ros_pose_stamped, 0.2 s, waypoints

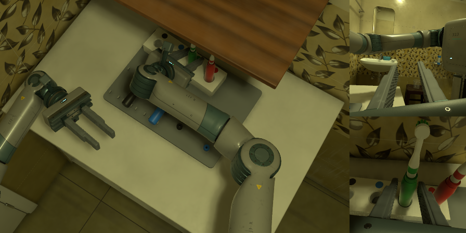R 857 -195 922, 60 -50 -63, -64 -77 0, 40. L 569 45 1032, -66 -73 21, -69 69 24, 40. Base. Camera 234 -137 2109, 34 0 -94, -1 -100 0
right_pose: {position: {x: 0.8572, y: -0.1954, z: 0.9224}, orientation: {x: 0.848, y: -0.306, z: 0.406, w: 0.147}}
right_gripper: {position: 0.0397}
left_pose: {position: {x: 0.5693, y: 0.0450, z: 1.0321}, orientation: {x: 0.325, y: -0.540, z: 0.226, w: 0.743}}
left_gripper: {position: 0.0397}
base: {forward: 0.0000, left: 0.0000, turn_left: 0.000}

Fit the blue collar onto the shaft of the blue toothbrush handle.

right_pose: {position: {x: 0.8514, y: -0.1905, z: 0.9252}, orientation: {x: 0.848, y: -0.306, z: 0.407, w: 0.147}}
left_pose: {position: {x: 0.5692, y: 0.0450, z: 1.0322}, orientation: {x: 0.325, y: -0.540, z: 0.226, w: 0.743}}
